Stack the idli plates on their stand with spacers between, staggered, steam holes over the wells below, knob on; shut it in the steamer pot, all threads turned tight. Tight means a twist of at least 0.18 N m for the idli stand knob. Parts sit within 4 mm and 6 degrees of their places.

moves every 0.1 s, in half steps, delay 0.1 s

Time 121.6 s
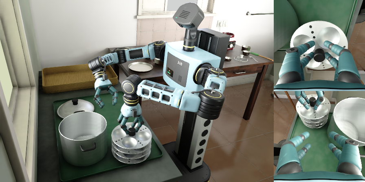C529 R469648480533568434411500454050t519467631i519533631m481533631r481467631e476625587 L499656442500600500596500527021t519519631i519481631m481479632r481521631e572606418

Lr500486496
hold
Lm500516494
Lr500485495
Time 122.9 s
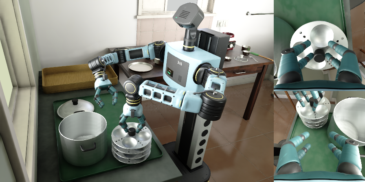C529 R469648480533568434411500454050t519467631i519533631m481533631r481467631e476625587 L500656442500600500600500498043t519530631i519471631m481477629r481524629e573606418

L486500499500412500500m500494502
L480500496500380500500
L479498491500362500500
L480498487500354500500m500498501
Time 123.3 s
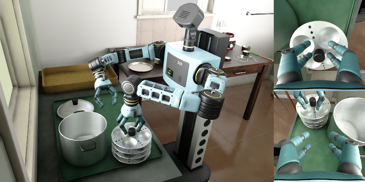C529 R469648480533568434411500454050t519467631i519533631m481533631r481467631e476626587 L498656441500600500591500542043t519530631i519471631m481472630r481529631e571606418

L484498482500350500500e488494506
L488498479500350502500e495492503
L493498476500350502500
L499498475500350502500
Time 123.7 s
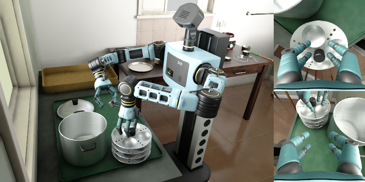C529 R469648480533568434411500454050t519467631i519533631m481533631r481467631e476625587 L495656439500600500542499591043t519530631i519471631m481470631r481529631e569605419

L506498475500348500500
L510498476500348500500
L515498477500348500500
L519498482500350500500e518496494
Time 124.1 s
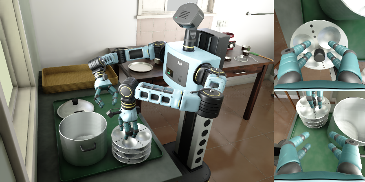C529 R469648480533568434411500454050t519467631i519533631m481533631r481467631e476625587 L496656434500600500454500589043t519530631i519471631m481470631r481529631e571605419

L522498484500350500500e518494494
L525498489500350500500e518494494
L528498494500348500500e518496494
L529498500500348500500e520494494
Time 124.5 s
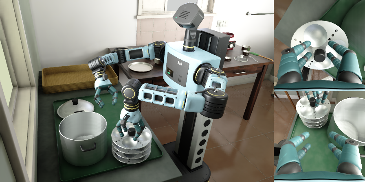C529 R469648480533568434411500454050t519467631i519533631m481533631r481467631e476625587 L499656432500600500404500528043t519530631i519471631m481470631r481529631e574604417

L527500506500348500500
L526498510500348498500
L524498514502348498500
L520498519502350500500
